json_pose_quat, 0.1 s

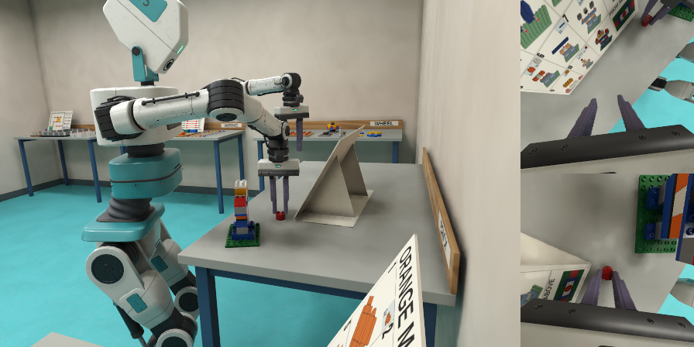R 480 -73 33, 0 0 -100, -99 16 0, 25. L 551 200 188, 0 0 -100, -91 -41 0, 48. Base. Camera 424 -1183 411, 0 97 -22, 100 -1 -5
{"right": {"position": [0.480, -0.073, 0.033], "rotation": [0.000, -0.647, 0.762, 0.001], "gripper": 0.025}, "left": {"position": [0.551, 0.200, 0.188], "rotation": [0.001, -0.839, 0.544, 0.001], "gripper": 0.048}, "base": [0.000, 0.000, 0.000]}

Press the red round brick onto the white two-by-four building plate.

{"right": {"gripper": 0.000}}
